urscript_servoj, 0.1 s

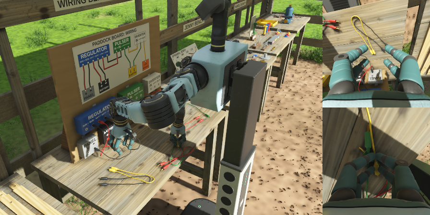R joints 65 4 -127 97 53 -69 -98, 259 -18 26, 9 -15 -99, -86 -51 0, 0, tips 19 -8 129, 19 5 129, -19 11 131, -19 -10 131. L joints 69 108 -91 134 78 -67 -72, 296 402 236, 7 -1 -100, 17 99 0, 35, tips 19 26 131, 19 -26 131, -19 -26 131, -19 26 131. Torso joints 856. Base. Camera -411 1101 992, 50 -71 -49, -82 -57 -2
servoj([1.1293, 0.0629, -2.2159, 1.6962, 0.9301, -1.2092, -1.7069]) # right
rq_move(255) # right
set_thumb([0.019, -0.008, 0.129]) # right
set_index([0.019, 0.005, 0.129]) # right
set_middle([-0.019, 0.011, 0.131]) # right
set_ring([-0.019, -0.010, 0.131]) # right
servoj([1.2057, 1.8932, -1.5956, 2.3317, 1.3648, -1.1616, -1.2628]) # left
rq_move(174) # left
set_thumb([0.019, 0.026, 0.131]) # left
set_index([0.019, -0.026, 0.131]) # left
set_middle([-0.019, -0.026, 0.131]) # left
set_ring([-0.019, 0.026, 0.131]) # left
set_torso([0.856])
set_base([0.000, 0.000, 0.0000])

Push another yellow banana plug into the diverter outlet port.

servoj([1.1286, 0.0600, -2.2141, 1.6898, 0.9343, -1.2090, -1.7117]) # right
rq_move(254) # right
set_thumb([0.019, -0.007, 0.129]) # right
set_index([0.019, 0.002, 0.127]) # right
set_middle([-0.019, 0.004, 0.128]) # right
set_ring([-0.019, -0.002, 0.128]) # right
servoj([1.2060, 1.8938, -1.5952, 2.3311, 1.3657, -1.1621, -1.2641]) # left
set_thumb([0.019, 0.025, 0.131]) # left
set_base([0.000, 0.000, 0.0003])
